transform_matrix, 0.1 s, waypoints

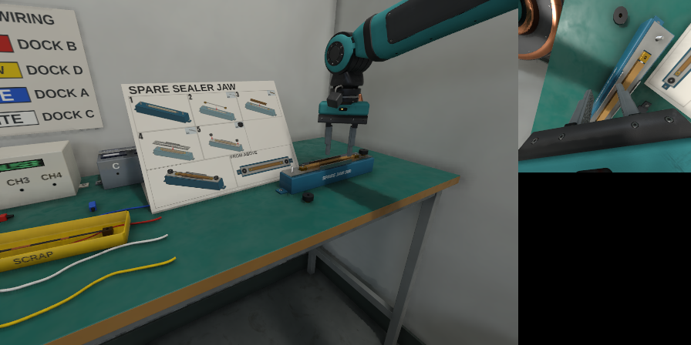R 595 -52 99, 0 -1 -100, 81 58 -1, 42. Camera 230 461 278, 76 -54 -37, -58 -81 -1
matrix: -0.580 0.815 -0.004 0.595 0.815 0.580 -0.008 -0.052 -0.004 -0.008 -1.000 0.099; gripper: 0.042

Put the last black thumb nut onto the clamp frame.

matrix: -0.994 -0.108 0.000 0.584 -0.108 0.994 0.003 0.022 0.000 0.003 -1.000 0.073
